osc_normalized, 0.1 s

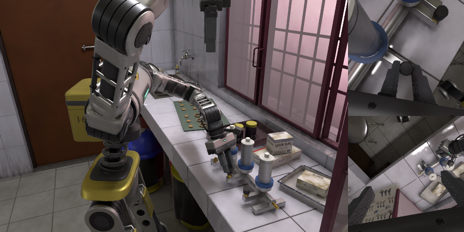R 303 -157 1396, 0 0 -100, 0 100 0, 110. L 391 46 903, 30 -31 -90, -72 -70 0, 21. Base. Camera 267 -850 1506, -7 91 -40, 100 6 -4

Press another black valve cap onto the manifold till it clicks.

[0.000, 0.000, 0.000, 0.000, 0.000, 0.000, -1.00, -0.002, 0.002, -0.025, 0.000, 0.000, 0.000, 0.83, 0.000, 0.000, 0.000]
